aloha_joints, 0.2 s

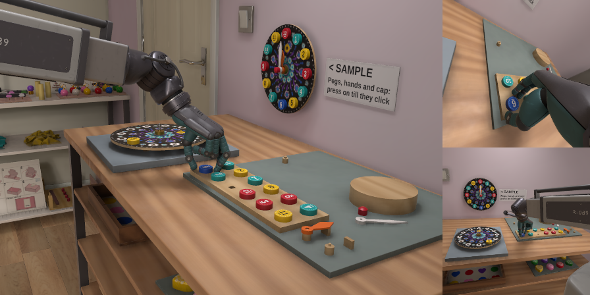R joints -14 78 73 -36 -63 72, 659 66 36, -1 0 -100, 70 -71 -1, 39, tips 15 21 122, 24 75 123, 6 74 123, -9 31 78, -19 33 70. Torso joints 705. Base. Camera 137 -738 350, 55 79 -27, 82 -57 2
[-0.250, 1.355, 0.073, -0.622, -1.092, 1.260, 0.42, 0.015, 0.021, 0.122, 0.024, 0.075, 0.123, 0.006, 0.074, 0.123, -0.009, 0.031, 0.078, -0.019, 0.033, 0.070, 0.705, 0.000, 0.000, 0.000]

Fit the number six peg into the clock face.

[-0.250, 1.353, 0.073, -0.623, -1.092, 1.261, 0.36, 0.015, 0.025, 0.122, 0.024, 0.070, 0.123, 0.006, 0.070, 0.123, -0.008, 0.031, 0.077, -0.018, 0.032, 0.071, 0.705, 0.000, 0.000, 0.000]
